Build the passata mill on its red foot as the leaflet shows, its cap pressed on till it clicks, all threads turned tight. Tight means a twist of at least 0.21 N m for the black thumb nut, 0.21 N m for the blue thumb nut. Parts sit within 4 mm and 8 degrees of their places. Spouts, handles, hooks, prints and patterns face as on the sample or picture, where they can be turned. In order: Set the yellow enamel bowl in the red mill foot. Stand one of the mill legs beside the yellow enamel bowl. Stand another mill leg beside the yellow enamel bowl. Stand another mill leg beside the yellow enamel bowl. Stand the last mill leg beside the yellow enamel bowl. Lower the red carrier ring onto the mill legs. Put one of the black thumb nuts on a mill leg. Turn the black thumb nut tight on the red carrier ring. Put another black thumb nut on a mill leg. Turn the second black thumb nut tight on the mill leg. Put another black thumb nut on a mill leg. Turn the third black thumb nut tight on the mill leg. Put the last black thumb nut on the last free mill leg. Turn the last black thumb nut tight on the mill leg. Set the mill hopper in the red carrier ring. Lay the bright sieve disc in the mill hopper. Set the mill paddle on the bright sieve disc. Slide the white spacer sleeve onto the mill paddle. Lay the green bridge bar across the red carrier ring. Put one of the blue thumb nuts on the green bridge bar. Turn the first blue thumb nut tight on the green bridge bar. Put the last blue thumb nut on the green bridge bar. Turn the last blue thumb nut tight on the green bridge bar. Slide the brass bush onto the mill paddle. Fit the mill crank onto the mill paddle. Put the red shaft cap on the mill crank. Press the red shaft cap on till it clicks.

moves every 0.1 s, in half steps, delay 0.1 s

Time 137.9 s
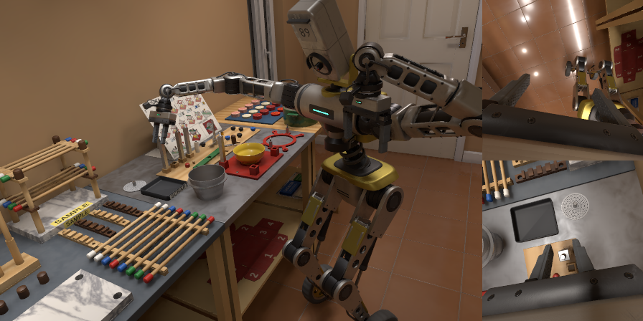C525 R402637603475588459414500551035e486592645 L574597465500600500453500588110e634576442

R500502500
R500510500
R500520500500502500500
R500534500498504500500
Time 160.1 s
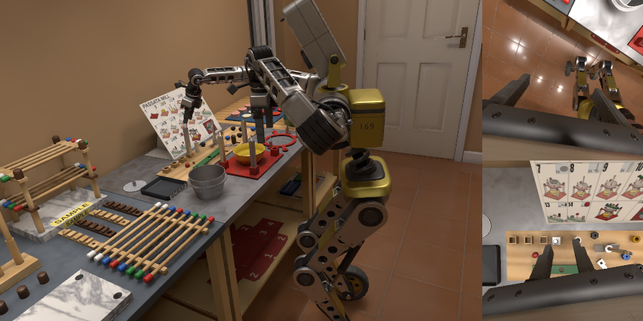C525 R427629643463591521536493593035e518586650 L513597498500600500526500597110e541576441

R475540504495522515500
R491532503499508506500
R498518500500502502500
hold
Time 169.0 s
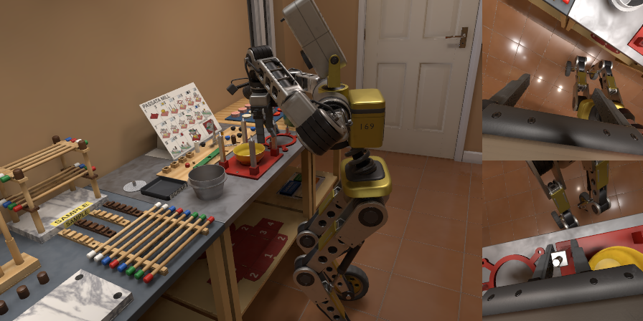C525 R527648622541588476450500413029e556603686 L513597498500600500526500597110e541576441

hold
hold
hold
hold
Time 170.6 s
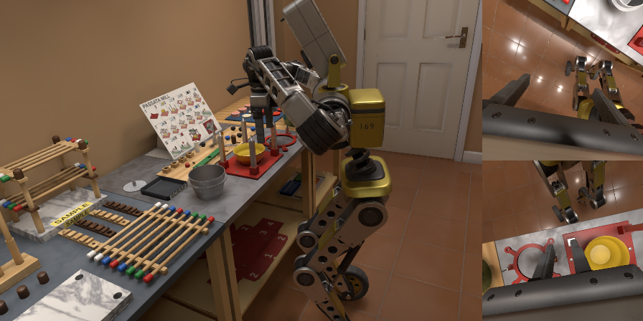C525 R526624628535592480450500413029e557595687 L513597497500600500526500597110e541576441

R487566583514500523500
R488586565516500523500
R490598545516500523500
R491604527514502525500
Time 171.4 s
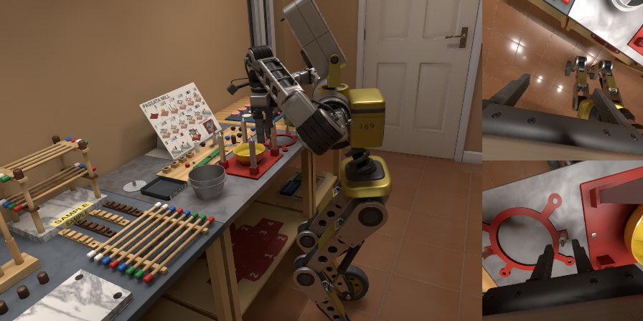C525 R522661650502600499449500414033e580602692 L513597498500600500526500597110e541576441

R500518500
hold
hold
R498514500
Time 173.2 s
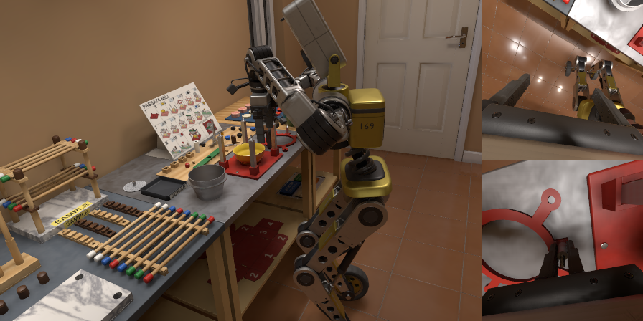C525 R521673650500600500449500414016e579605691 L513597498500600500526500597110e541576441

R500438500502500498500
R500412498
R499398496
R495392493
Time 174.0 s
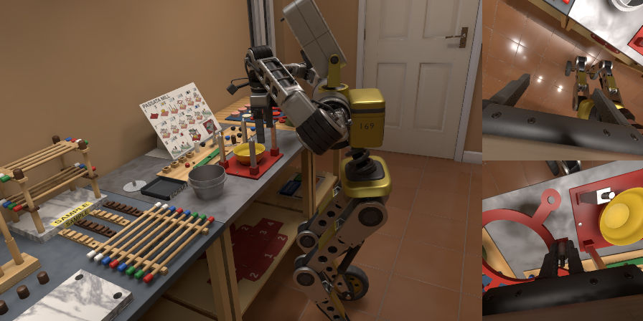C525 R519634647500600500449500414016e575598691 L513597498500600500526500597110e541575441

R463420445e413466478
R454438429e410448467
R448452419e414432456
R444462417e422428447
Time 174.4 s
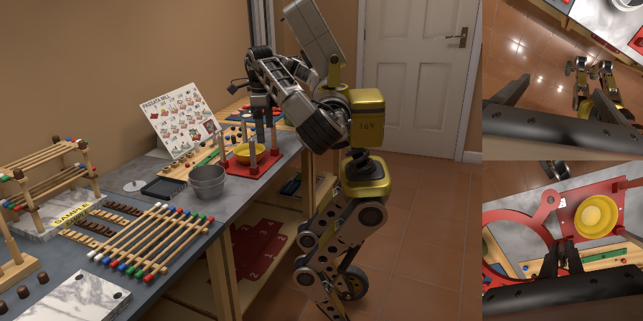C525 R512619635500600500449500414016e557589686 L513597498500600500526500597110e541575441

R442472414e423444441
R443482412e427452434
R441492410e432458429
R441500410e433470423
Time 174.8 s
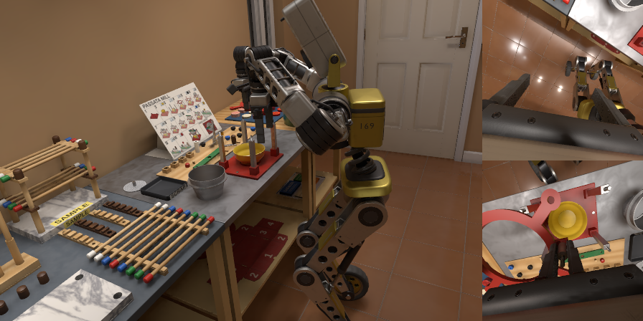C525 R498612614500600500449500414016e540576673 L513597498500600500526500597110e541575441

R443512412e437486423
R446524419500498500500e442500426
R461540444e458512450
R479550472
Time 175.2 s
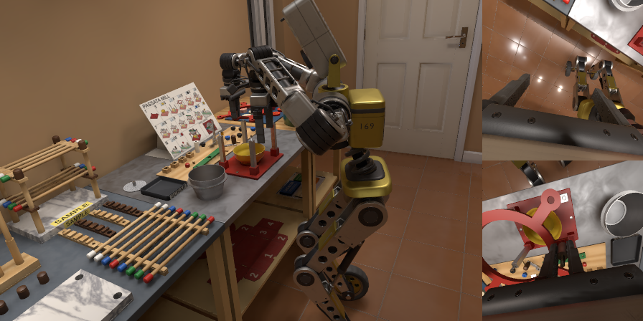C525 R486616595500600500450500414016e526572656 L513597497500600500526500597110e541576441

R492546490
R500534498
R502518500
hold
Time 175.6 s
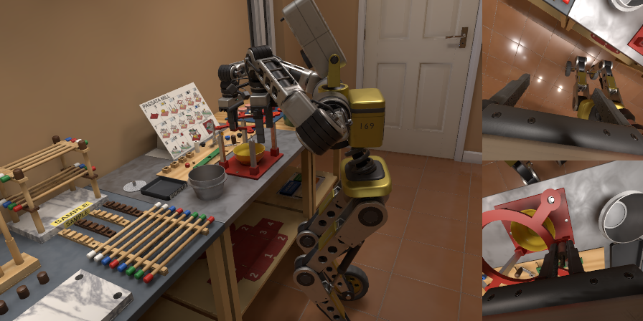C525 R484624593500600499450499414016e522577654 L513597498500600500526500597110e541575441

R500498502502500498500
hold
R502498500502500498500
R502502500
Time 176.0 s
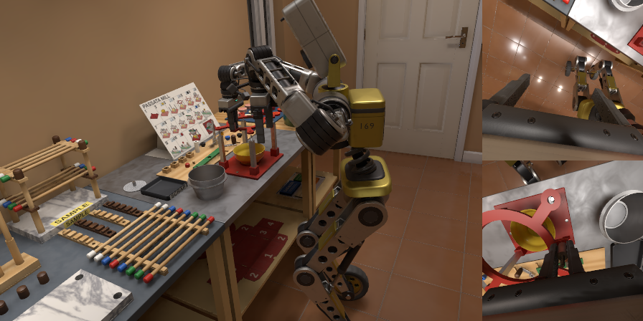C525 R484625593500600500450500414016e522577654 L513597498500600500526500597110e541575440

R500506500504502499500
R500510500
R502512500502500498500
R502514502
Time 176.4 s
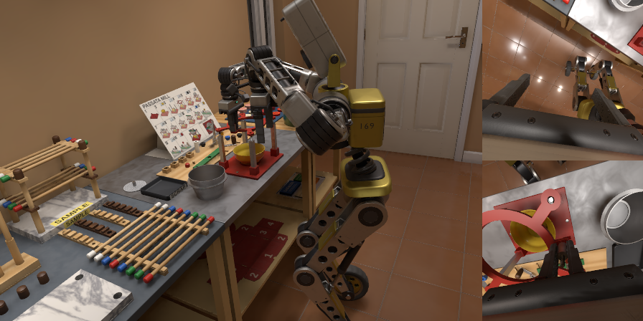C525 R484627593500600501449501414016e522577654 L513597498500600500526500597110e541575440

R500514502
R500508500
hold
hold
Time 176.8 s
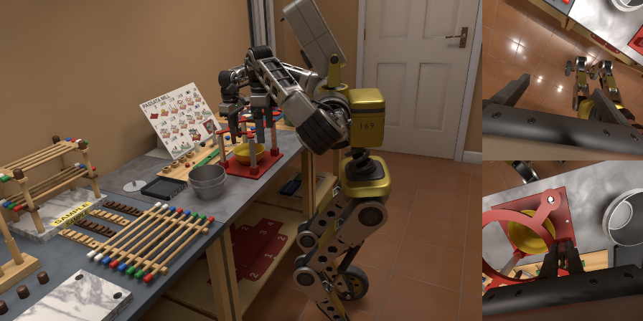C525 R484630593501600501449501414016e522579654 L513597498500600500526500597110e541575440

R502504500
R502508500
R500510500
R500510500
hold
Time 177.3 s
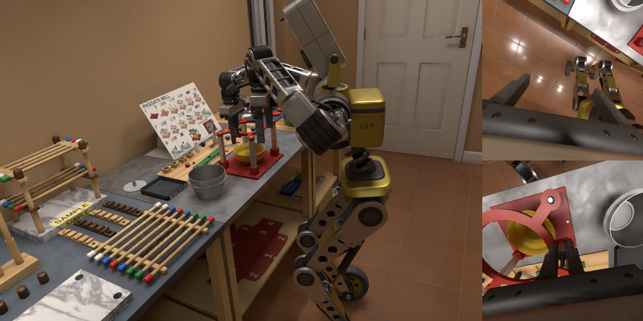C525 R484631593501600501449501414016e521580654 L513597498500600500526500597110e541575440

R502500500
hold
R500500500502500498500
hold
R500502500500500500511
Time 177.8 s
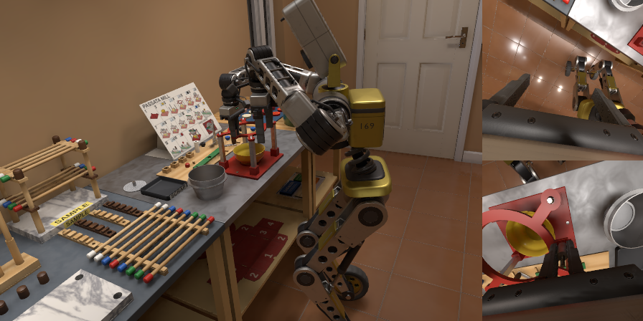C525 R484632593501600501449501414016e521580654 L513597498500600500526500597110e541575440

hold
hold
hold
hold
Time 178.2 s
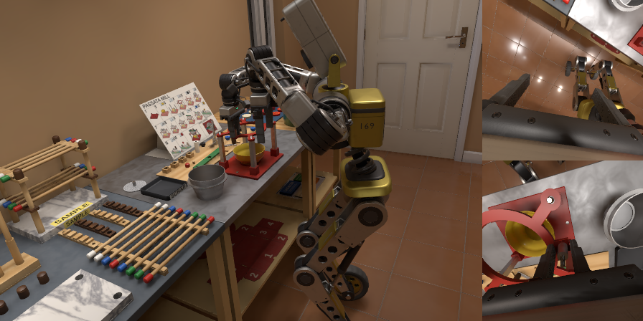C525 R484633593500600500449500414027e521580654 L513597498500600500526500597110e541575440

hold
R500484500
R500466500
R500442500
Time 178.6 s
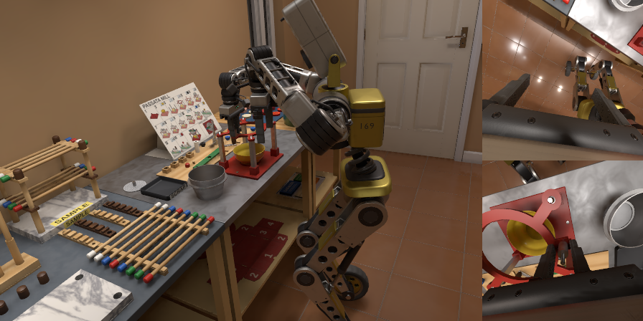C525 R484630593501600501449501414027e521580654 L513597498500600500526500597110e541575440

R502426502500502498500
R501432508500514500500
R500450522500528500503
R500474557500544500500e530482534
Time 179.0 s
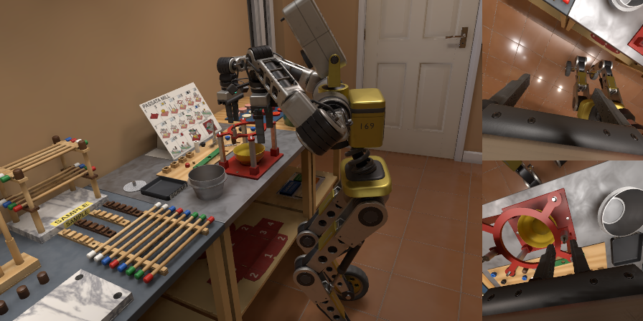C525 R485616594501600500443501418027e523574653 L513597497500600500526500597110e541575440

R500496587500556500500
R501512604500560500500
R501520608500560500504
R503524606502558500500
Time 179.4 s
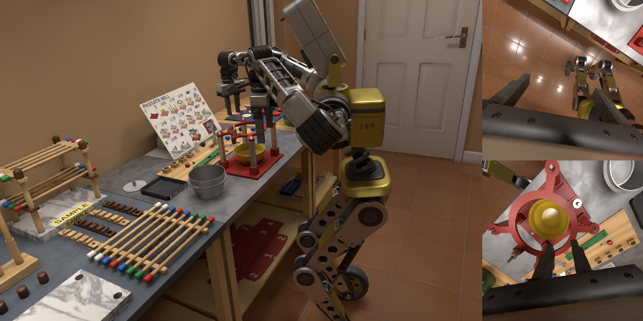C525 R484615611501600500417501444030e531573664 L513597498500600500526500597110e541575440

R501524606502558500500
R501526606500558500500e549516543
R501528606500556500500
R501530604500556500500
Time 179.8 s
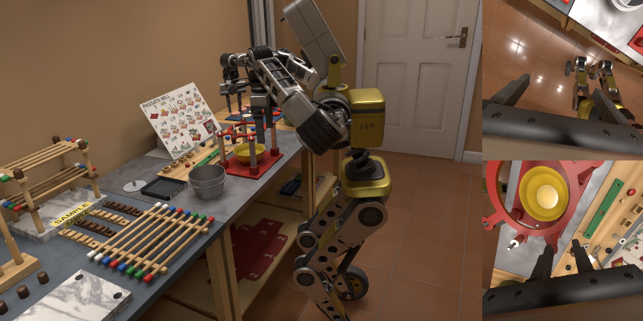C525 R485621637501600500400501492034e542577676 L513597498500600500526500597110e541576440

R501534604502558500504
R502538602502558500500
R500540600500558500500
R500542600500556500500
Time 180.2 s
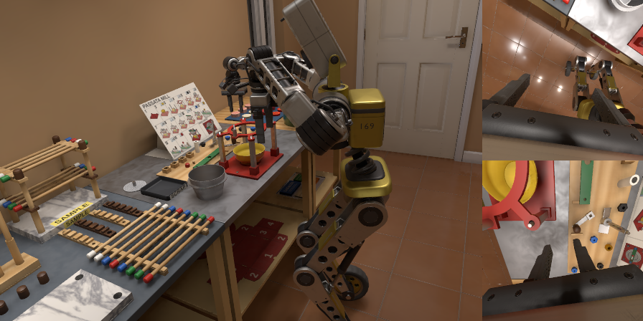C525 R485629660500600499407501536038e552583683 L513597498500600500526500597110e541576441

R500544600502556500500e522514512
R501546598502558500500
R501548598500558500500
R501552598500556500500
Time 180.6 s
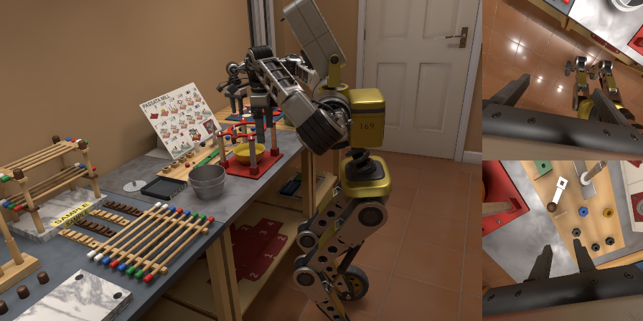C525 R485638680500600500427501569038e557587686 L513597498500600500526500597110e541576441

R501552596502556500503
R501554594502558500500
R500556589502558500500
R499560573502554500500
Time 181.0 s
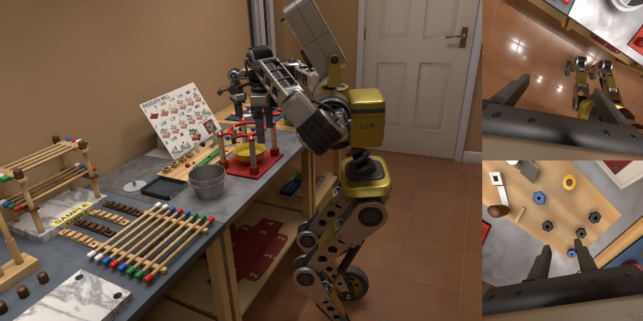C525 R485651704500600499470501595041e555592686 L513597498500600500526500597110e541576441

R499562551500548502500
R497552526500530502500
R499536508502510500500
R498518498502502500500
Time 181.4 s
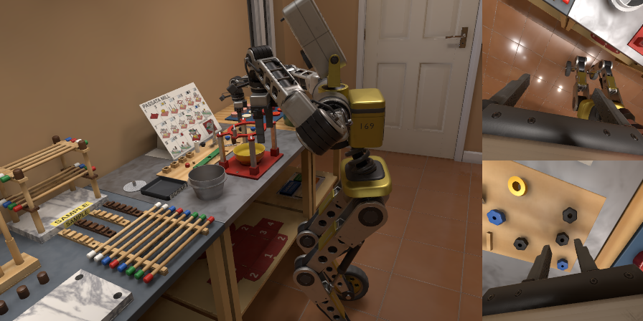C525 R485663714500600499499501600041e550598684 L513597498500600500526500597110e541576441

hold
R500500500
hold
R500502500
R500512500500496500500
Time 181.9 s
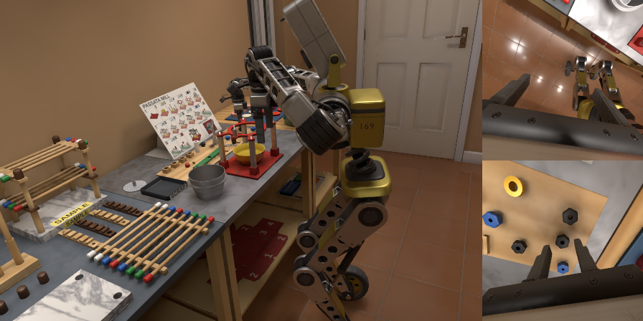C525 R485665714500600500499500600041e550599684 L513597498500600500526500597110e541576441

R500524500500494500500
R498530500500494500500
R498528500
R500518500500498500500
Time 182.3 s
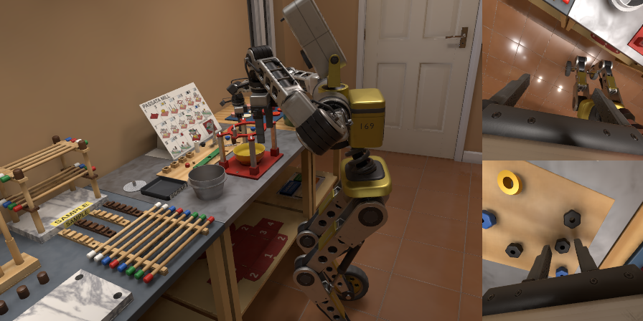C525 R485670713500600500495500600041e549601684 L513597498500600500526500597110e541576441

R500508500
hold
hold
R500500500500500500460
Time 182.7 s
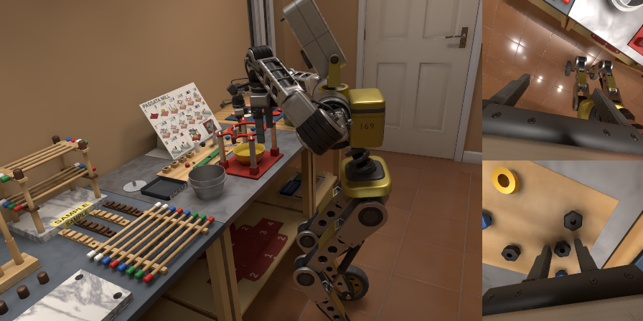C525 R485672714500600500495500600041e549602683 L513597498500600500526500597110e541576441

hold
hold
hold
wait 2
R500486500500498500500
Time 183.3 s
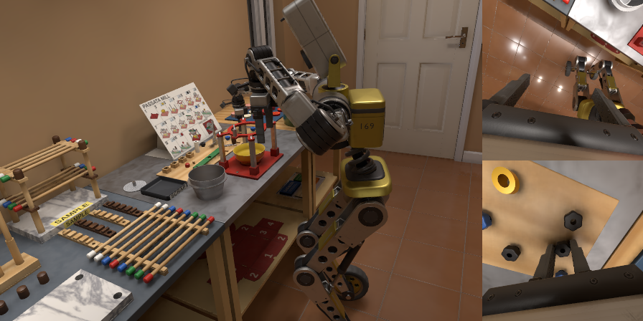C525 R485672714500600500495500600027e549602683 L513597498500600500526500597110e541576441

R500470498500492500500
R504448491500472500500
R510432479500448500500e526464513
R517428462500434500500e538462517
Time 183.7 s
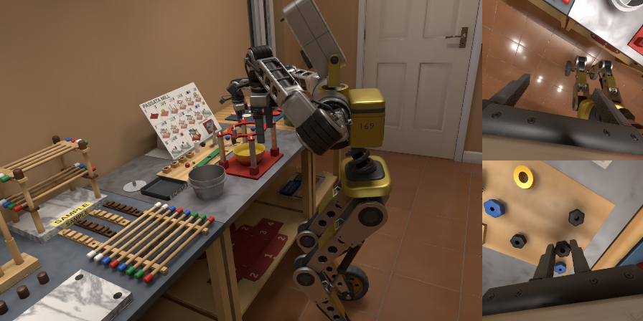C525 R486663712500600500479500598027e551599684 L513597498500600500526500597110e541576441

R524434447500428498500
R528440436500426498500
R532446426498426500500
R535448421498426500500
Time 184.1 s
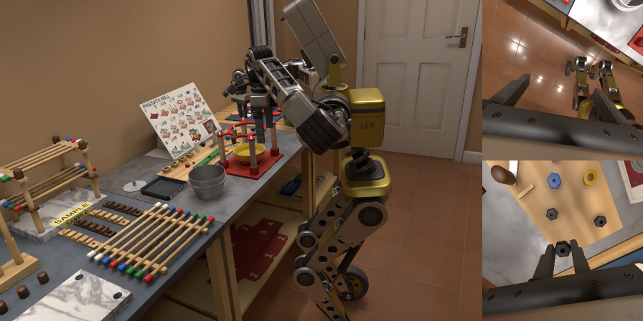C525 R490651702500600501436500577028e561592688 L513597498500600500526500597110e541575440

R537452417498424498500
R536452415498424498500
R536454413498426500500
R538454413498426500500
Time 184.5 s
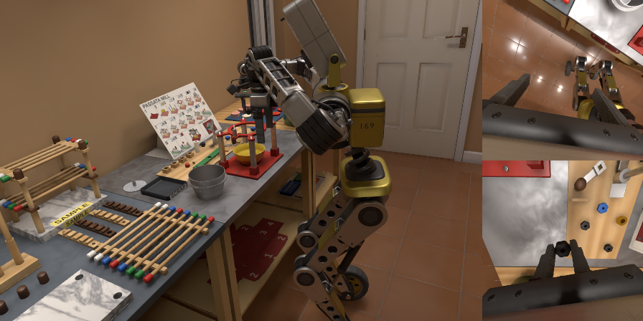C525 R499638681500600501402500522027e570591690 L513597498500600500526500597110e541575440

R538452415498426498500e510486500
R536452413498426498500e502484498
R534452411498426498500e494482497
R536454413498424498500e491480496
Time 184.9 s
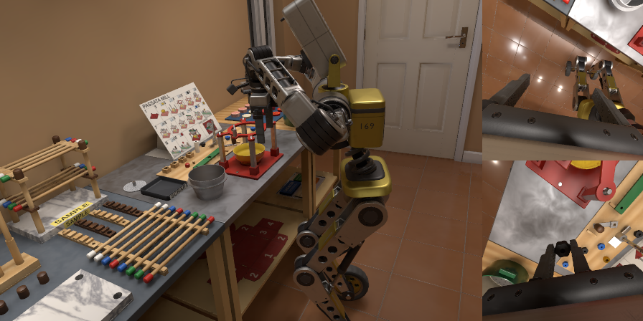C525 R508628662500600501406500465027e573589690 L513597498500600500526500597110e541575441

R536454413498424500500
R536454413498426500500
R536458415498426498500
R533464421498424498500
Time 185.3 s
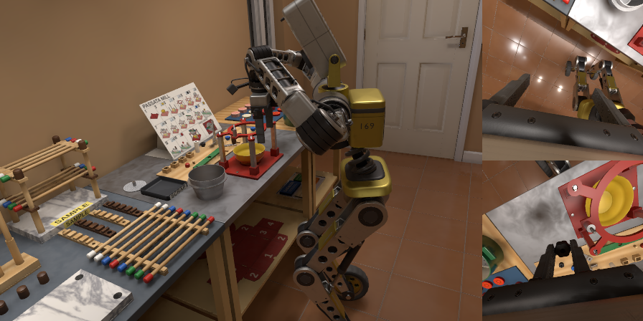C525 R516617644499600501441500419027e569584689 L513597498500600500526500597110e541575441

R530474426498424498500e468470484
R526490434498426498500e468476484
R523506443498428500500e474488489
R515532462498436500500e484504497
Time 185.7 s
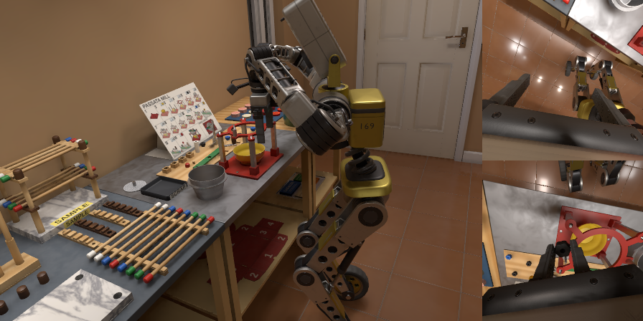C525 R523613628500600501495501400027e563578686 L513597497500600500526500597110e541575441

R509550481500448500500
R503548492500472500500
R500534498498492500500
R500518500
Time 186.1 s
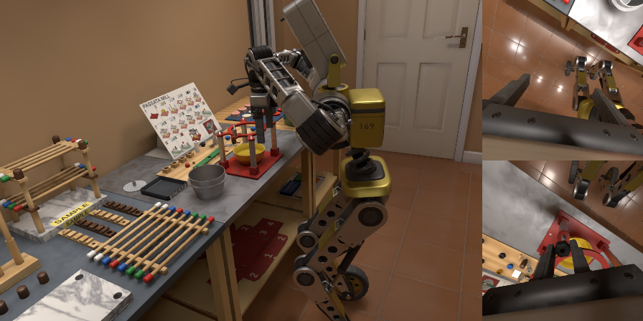C525 R524623624500600500526501403027e560581685 L513597498500600500526500597110e541576441

hold
hold
hold
R498504500
R498508500
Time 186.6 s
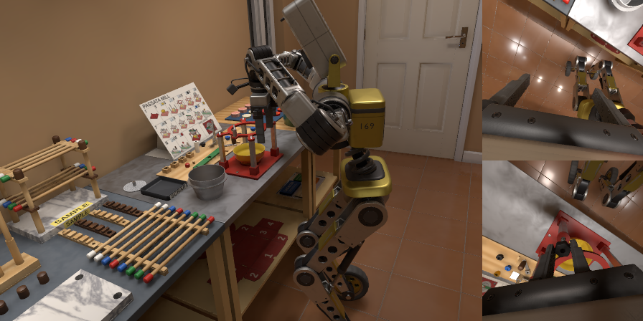C525 R524624624500600500526500403027e560582686 L513597498500600500526500597110e541575441

R500516498
R500522498
R500524500
R502522500
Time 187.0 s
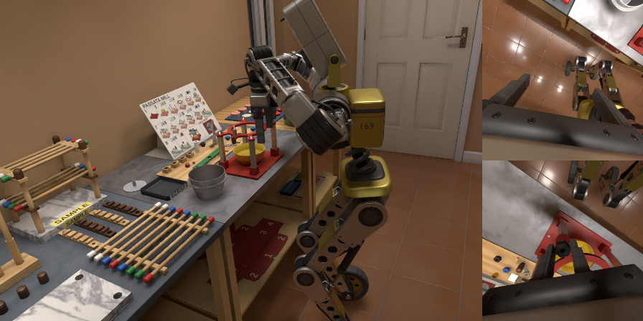C525 R524628624500600500526500403027e560583686 L513597498500600500526500597110e541575441

R502516500
hold
hold
hold
